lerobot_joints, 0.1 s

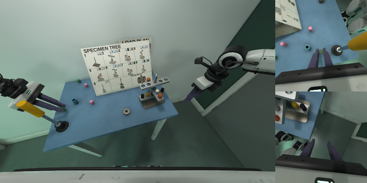R joints 114 60 -123 109 -85 70 19, 450 -302 892, 8 4 -100, 44 -90 0, 56. L joints 85 85 -98 91 -64 72 -82, 406 421 860, 6 -44 -90, -99 -15 0, 19. Torso joints 343. Base. Head 0 50. Camera 147 0 1308, 65 0 -76, 0 -100 0
{"right_j1.pos": 113.5, "right_j2.pos": 60.3, "right_j3.pos": -122.8, "right_j4.pos": 109.4, "right_j5.pos": -85.0, "right_j6.pos": 70.1, "right_j7.pos": 19.1, "right_grip.pos": 43, "left_j1.pos": 84.6, "left_j2.pos": 84.9, "left_j3.pos": -97.8, "left_j4.pos": 91.4, "left_j5.pos": -64.0, "left_j6.pos": 71.6, "left_j7.pos": -82.4, "left_grip.pos": 15, "t1.pos": 343.3, "forward.pos": 0.0, "left.pos": 0.0, "turn_left.pos": 0.0, "pan.pos": -0.1, "tilt.pos": 49.8}

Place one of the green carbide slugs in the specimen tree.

{"right_j1.pos": 113.4, "right_j2.pos": 60.4, "right_j3.pos": -122.7, "right_j4.pos": 109.4, "right_j5.pos": -85.0, "right_j6.pos": 70.2, "right_j7.pos": 19.1, "right_grip.pos": 43, "left_j1.pos": 87.9, "left_j2.pos": 81.6, "left_j3.pos": -98.3, "left_j4.pos": 92.6, "left_j5.pos": -62.5, "left_j6.pos": 71.4, "left_j7.pos": -77.3, "left_grip.pos": 10, "t1.pos": 343.1, "forward.pos": 0.0, "left.pos": 0.0, "turn_left.pos": 0.0, "pan.pos": -0.1, "tilt.pos": 49.8}
